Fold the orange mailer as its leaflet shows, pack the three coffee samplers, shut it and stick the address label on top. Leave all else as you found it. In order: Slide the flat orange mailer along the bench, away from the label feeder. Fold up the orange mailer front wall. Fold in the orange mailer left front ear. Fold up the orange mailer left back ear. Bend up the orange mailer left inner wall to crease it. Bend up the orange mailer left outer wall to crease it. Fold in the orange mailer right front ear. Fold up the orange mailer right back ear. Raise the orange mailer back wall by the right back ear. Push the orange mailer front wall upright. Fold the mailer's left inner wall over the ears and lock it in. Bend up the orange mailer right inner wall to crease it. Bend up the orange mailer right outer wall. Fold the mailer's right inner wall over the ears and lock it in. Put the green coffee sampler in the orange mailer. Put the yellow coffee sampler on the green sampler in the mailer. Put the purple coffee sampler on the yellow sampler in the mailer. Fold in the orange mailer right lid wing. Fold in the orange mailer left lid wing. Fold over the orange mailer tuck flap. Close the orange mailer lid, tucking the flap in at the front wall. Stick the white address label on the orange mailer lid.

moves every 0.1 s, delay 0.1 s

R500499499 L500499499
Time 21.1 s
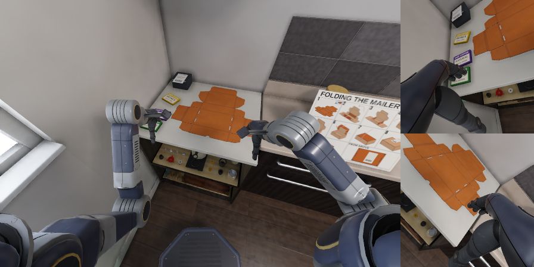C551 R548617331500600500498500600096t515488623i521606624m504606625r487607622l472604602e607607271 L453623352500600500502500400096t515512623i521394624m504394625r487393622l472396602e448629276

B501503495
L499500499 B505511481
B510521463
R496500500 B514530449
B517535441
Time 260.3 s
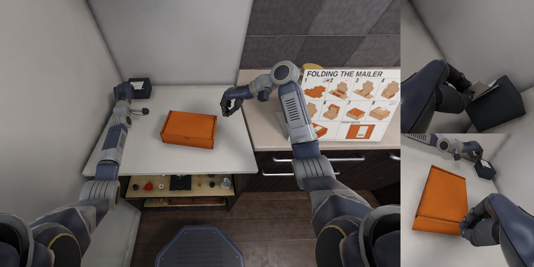C551 R527608361481598495413486548000t515542624i521552626m504550625r488551622l473553609e583607296 L410618416485550586508587451000t515453622i522445626m504444625r488451620l473449610e426621284

L500478483
L500474480
L502467475500501500500
L507465472500502500500m501511494
L514467471500502500500
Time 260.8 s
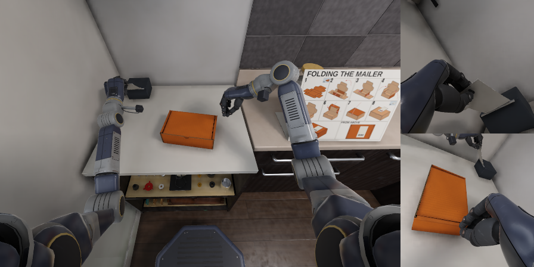C551 R527608361481598494413486548000t515542624i521552626m504550625r488551622l473553609e583607296 L411604404486550586508587451000t515453622i522445626m503444625r489452620l473449610e430627276

L524475473500503500500e512508489
L532484476e516509488
L538491479500502500500
L542496481500502500500
L542498483501502500500t505472483m502512493r500501500
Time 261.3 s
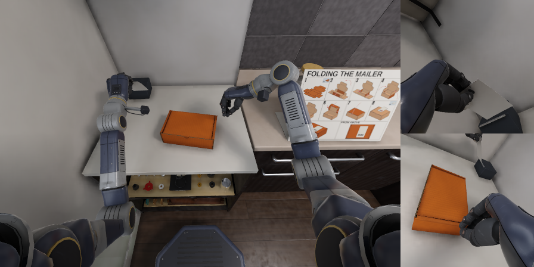C551 R527608361481598494413486548000t515542624i521552626m504550625r488551622l473553609e583607296 L428594391490550586505587450000t515453622i522445626m503444625r489453620l473449610e438632269

L542499483501502500500
L542499483500502500500
L543500483500503500500
L543500483t505473484i497524488
L542499483500502500500
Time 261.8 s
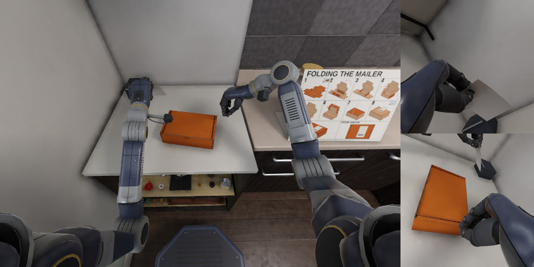C551 R527608361481598494413486548000t515542624i521552626m504550625r488551622l473553609e583606296 L451594382493549587503587451000t515453622i522445626m504444625r489453620l473449610e449635261

L542499482500502500500
L542499482500502500500
L542500483500502500500
L542500483500502500500
L542499483500502500500
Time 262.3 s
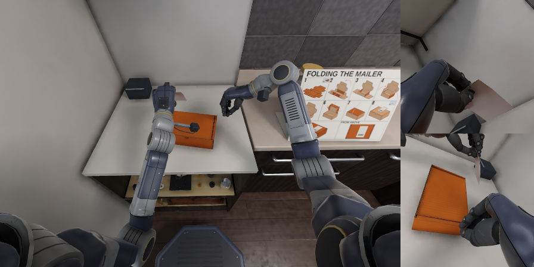C551 R527608361481598494413486548000t515542624i521552626m504550625r488551622l473553609e583606297 L475594373496549587502587451000t515453622i522445626m504444625r489453620l473449610e454636255

L541499483500502500500
L536499485500502500500
L527499488500502500500
L516500493
L506500497
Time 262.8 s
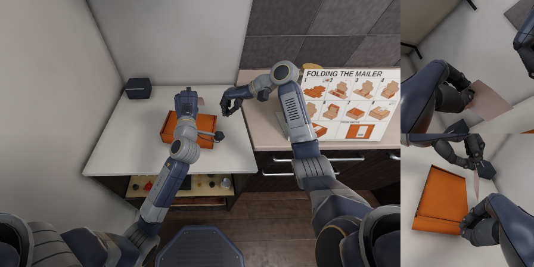C551 R527608361481598494413486548000t515542624i521552626m504550625r488551622l473553609e583606297 L494593365499549587500587451000t515453622i522445626m504444625r489453620l473449610e456636255

hold
hold
hold
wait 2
L498500499
hold
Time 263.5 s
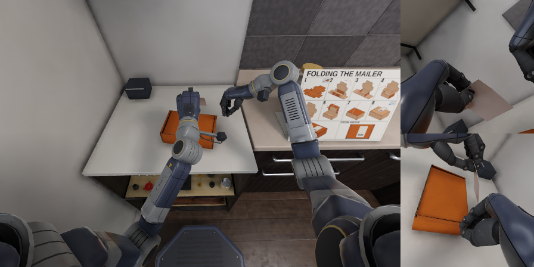C551 R527608361481598494413486548000t515542624i521552626m504550625r488551622l473553609e583607296 L495593365499549587500587451000t515453622i522445626m504444625r489453620l473449610e457636255

Lt505474485m501513493
hold
hold
L498506493500501502500
L498513487500501503500
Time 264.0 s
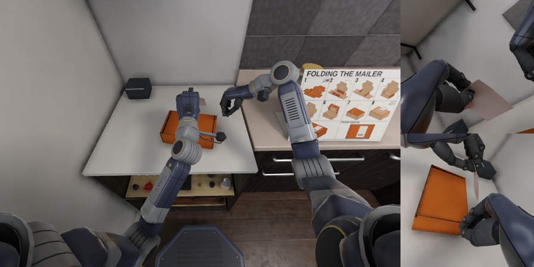C551 R527608361481598494413486548000t515542624i521552626m504550625r488551622l473553609e583607296 L495594365500549587500587451000t516453622i522445626m506444625r489453620l473449610e457636255

L498516485501501504500
L498516486501502504500
L498514491
L499513496
L499513493
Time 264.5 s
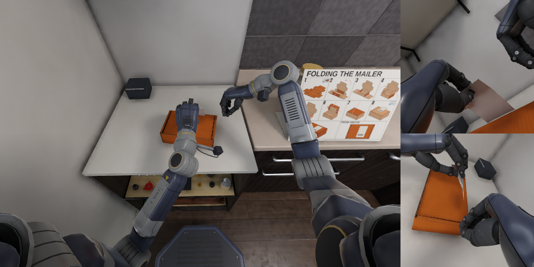C551 R527608361481598494413486548000t515542624i521552626m504550625r488551622l473553609e583607297 L494602359499549587493587451000t516453622i522445626m506444625r489453620l473449610e451637246

R498499499 L498514487
R488500500 L497514485
R476501502 L497515486
R465502505 L498516489
R457502507e483493513 L499516491
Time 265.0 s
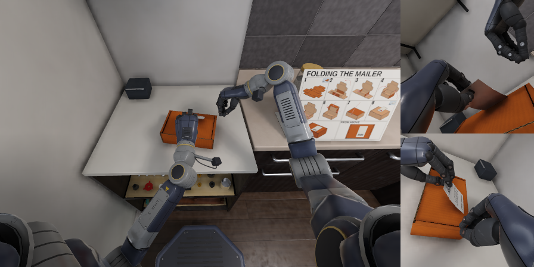C551 R522608362481598494413486548000t515542624i521552626m504550625r488551622l473553609e581606298 L493610353499549587494587451000t516453622i522445626m506444625r489453620l473449610e445637239

R453504507 L499514493
R454508505500501500500 L499511494
R462520500 L499506496
R472529497
R485524497
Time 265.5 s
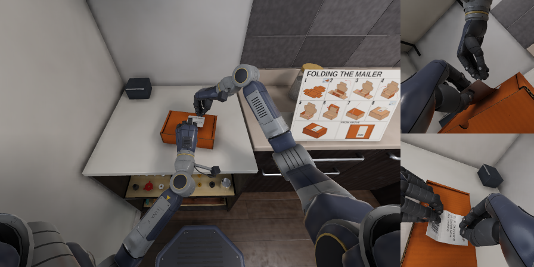C551 R499614365482598494414487548000t515542624i521552626m504550625r488551622l473553609e570605303 L493617350499549587494587451000t516453622i522445626m506444625r489453620l473449610e443637235

R496513498
R500507498
R500507498t501509497i500494498m500498499
Rt503522489i499487494m500494497
R500506499t505534480i498479490m500490495
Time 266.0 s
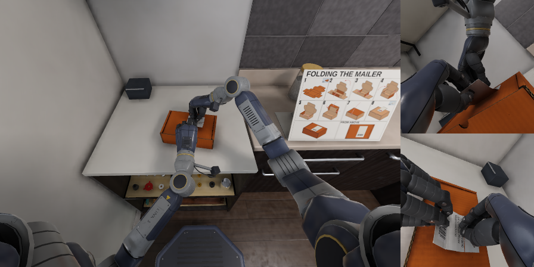C551 R495621365481598495414486549000t515543624i522552626m504550625r488551622l473553609e568609301 L492617350499549587494587451000t516453622i522446626m506444625r489453620l473449610e442637235

Rt505534480i497480490
R501505498i497480490
Ri498479489 Lt504480490i497518491m499511494
Rt506525486i498481491m503493497 Lt501493497i499506497m500504498
Rt506523487i498482491 Lt499501500i498499500m500499500r500499500l500499500
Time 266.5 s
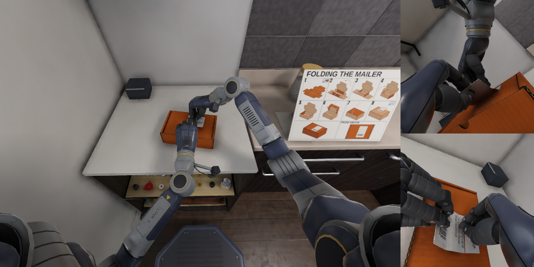C551 R495621365481598495414486549000t513550621i521551626m502548624r488550621l473553609e568609301 L493617350499549587494587451000t516454622i524446626m505444625r489453620l473449610e443637235

Rt506526485i497481491m502489496r500497500l500496500 Lt498501499i495497500m501497500r500497500l500497500
Rt504521488i497484493m500490497 Lt500503500i499497500m501496500r500496500l500496500
Rt502513492i498488495m499493498 Lt500504500i500496500m501496500r500495500l500495500
Rt500502498i498495498m498501500r500502500l500503500 Lt500513502i499490500m499492501r500490501l499487500
Rt500494501i498500500m500505502 Lt499516502i499492500m498495501r500491501l500488500
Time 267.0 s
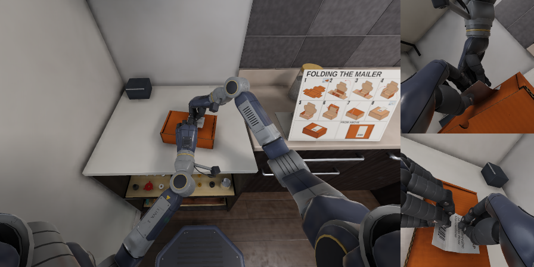C551 R495621365481598495414485548000t514550621i524551625m503545624r488547621l472549609e568609301 L493617350499549587494587451002t516458622i523442626m506440625r489449620l473445610e443637235

Rt499495501i499499500m500505502 Lt499516502i499495500m498497500r499490501
Lt499512501r499492501
Lr499494501
hold
Rt498496501i499498500 Lt499501500
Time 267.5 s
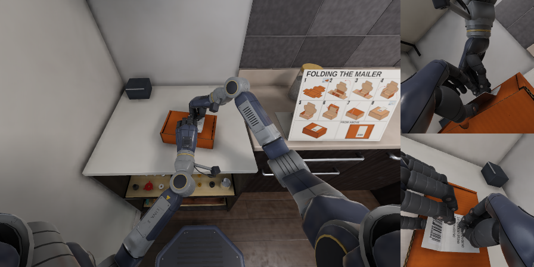C551 R495621365481598495414486549000t515547621i523553626m504546623r488549621l472553609e568609301 L493617350499549587494587451028t515477625i522434626m504435625r488435621l473433610e442637235

Rm499505503 Lt499499500
L500499500t499498500
Ri500499500 L500498501t499497500
Rt498496500 L500497501t499496499
Rm499505503 L499497498t500496499
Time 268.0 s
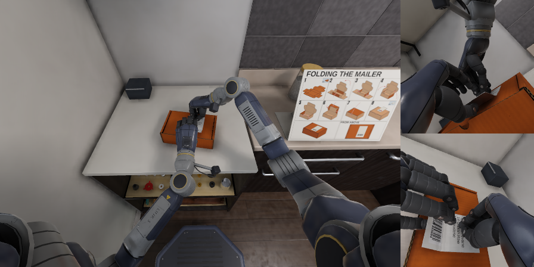C551 R495621365481598495414486549000t515546621i523553626m504546623r488549621l472553609e568609301 L493616351499549587494587451027t515476625i522434626m504435625r487434622l473433610e443637235

L499498495t499496499
Rt498496501 L499497490t499495499
Rm498506503 L499496484
L499496477t498494499
L499495473t498494499
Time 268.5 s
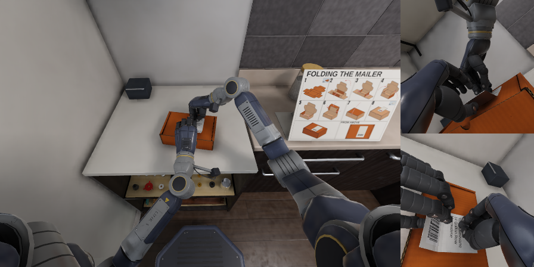C551 R495621364481598495414486548000t515546620i523553626m504545622r488548620l472553609e568609301 L492616347499549587494587451026t516475625i522434626m504435625r487434622l473433610e441637233

L498491472t498493499
Rt499496501 L498489474
L500492483
L500496493
Rt500505498i500497499m500499500 Lt500498499
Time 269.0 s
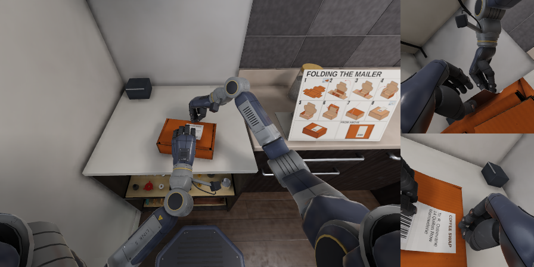C551 R495621365481598495414486549000t514543621i523552626m502550625r488550621l472553609e568609301 L492613336499549587494587451020t514470624i522434626m504435625r487434622l473433610e435635227

Rt502519492i499489495m501495498
Rt505531483i497481490m502491495 Lt501501500
Rt505528484m502491495 Lt501502501
Rt505521488 L501500499t501503501
Ri500484492 L502500499
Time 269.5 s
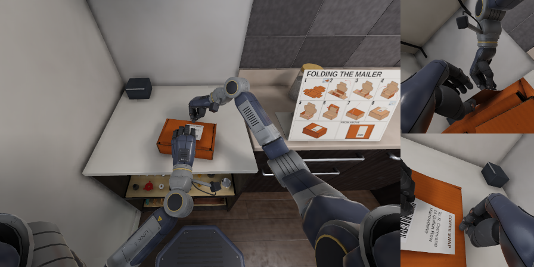C551 R495621365480598495414486549000t512555616i520548624m502549625r488550621l472553609e568609301 L492612335499549587494587451019t515469624i522434626m504435625r487434622l473433610e435635227

Rt507519489i500483492 Lt500502500
Rt507519489 Lt500502500
Rt506516491i500484493m503492496
Rt504509495i500489496m502494497
Rt503502498i501493498m502496498
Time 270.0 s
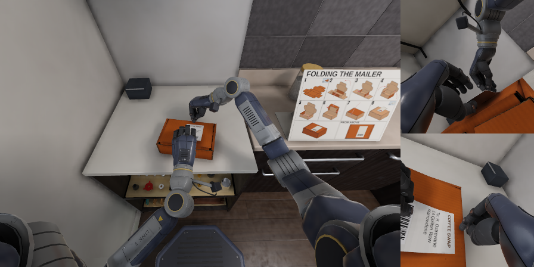C551 R495621365480598495414486549000t512556617i521548625m502549625r488550621l472553609e568609301 L492612335499549587494587451022t515472624i522434626m504435625r487434622l473433610e435635227

R500498498t501494502i501498499m501498499 L500500500
R500489496t499488505i499503501m501501500 L500501500
R499485488 L500502500t501500500
R499490476e507505493 L500503500
R499497468500499500500t498490504e509511488 L500504500
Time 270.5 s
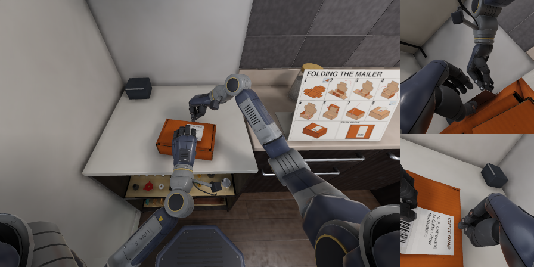C551 R495618363481598494414486549000t514553618i524550626m503549625r488550621l472553609e569608301 L492613335499549587494587451023t515472624i522434626m504435625r487434622l473433610e435635227

R500499466t498490503 L500503500
R500504475500499500500i500501500 L500502500
R499509489i501501500 Lt500501501
R500511498t497490503
R500510500
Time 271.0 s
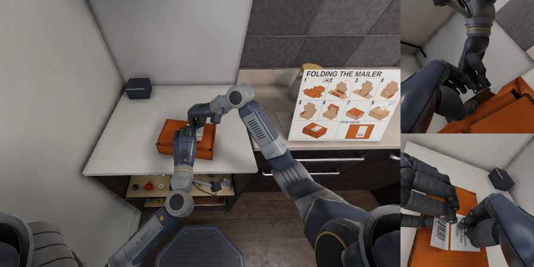C551 R494619350481598495413486547000t514552618i524550626m503549625r488550621l472553609e571615295 L492614336499549587494587451022t515471624i522434626m504435625r487434622l473433610e435635227

R501509500i501503501
R501510500t496491503 L500498499
R501511500t496490503i502503501 Lt499496499
R502512500
R502512500t495490503i502503501 Lt498495498
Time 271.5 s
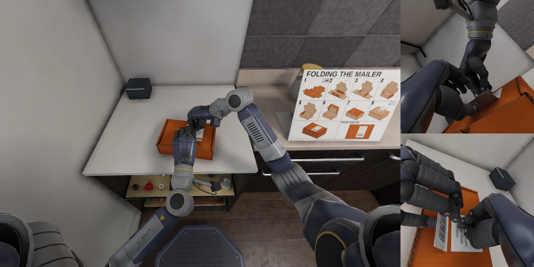C551 R494621350480598496413485547000t514551617i525550626m504547623r488550621l472553609e571616294 L492615337499549587494587451026t516476626i522434626m504435625r487434622l473433610e435635228

Rt495490503i501503501 Lt498494498
Lt498494498
Lt498494498
hold
Rt495492503 L500498497t498494498
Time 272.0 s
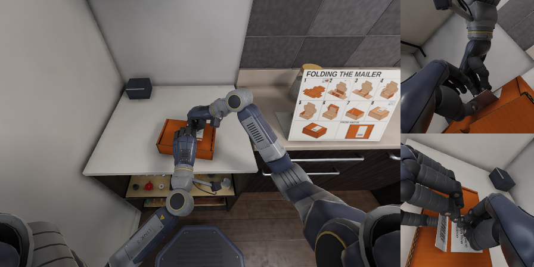C551 R494621350480598496413484547000t515550617i526552626m504547622r488549620l472553609e571616294 L492615337499549587494587451024t515473624i522434626m504435625r487434622l473433610e435635228

Rm499504503 L499498494
L499498492
L499497490
L498497488
L498497486
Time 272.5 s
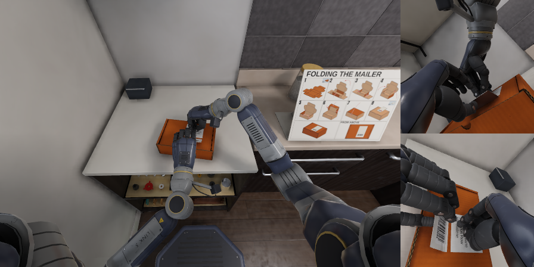C551 R494621350480598496413484547000t515549617i526553626m504546622r488549620l472553609e571616294 L492615334499549587494587451024t515473624i522434626m504435625r487434622l473433610e434634226

L498496486t498493499
Ri499499500 L498496488
L499496491
Rt495493502 Lt500501500
L500501500t501504501
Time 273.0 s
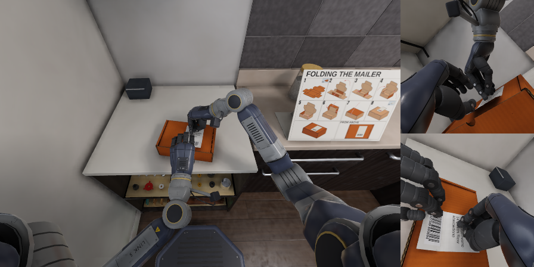C551 R494621350481598496413485547000t515548617i526552626m504545622r488547619l472553609e571616294 L491615329499548587494587452018t514468624i522434626m504435625r487434622l473433610e430633224

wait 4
Ri499499500 L500500501
hold
hold
R501511499 L499500501
R501508495i500499500r499504502 L492497500498500500500
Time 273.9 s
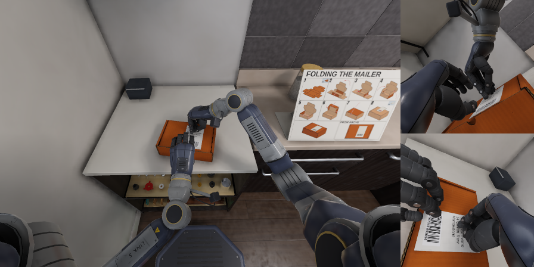C551 R494621350481598496413485547000t515548617i525552626m504545622r488547619l472553609e571616294 L491615329499549587494587451022t515471625i522434626m504435625r487434622l473433610e430633224

R501504492 L483494499496499499500
R501504492 L473491497495499499500
L466489497494498499500
L466491502494498498500
L469495511494499498500
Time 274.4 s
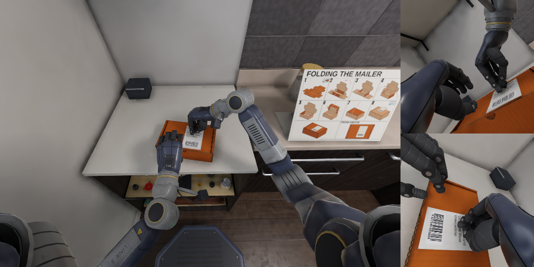C551 R495621348481598496413485547000t515548617i525552626m504547623r488550621l472553609e572617293 L479611328498555583496583445022t515471625i522434626m504435625r487434622l473433610e428630216

L476501523494499498500
Ri499499500 L484507531494498498500
L489510535493498498500
Ri499498499 L490511533494499499500
Rm500503502 L494512520496499499500
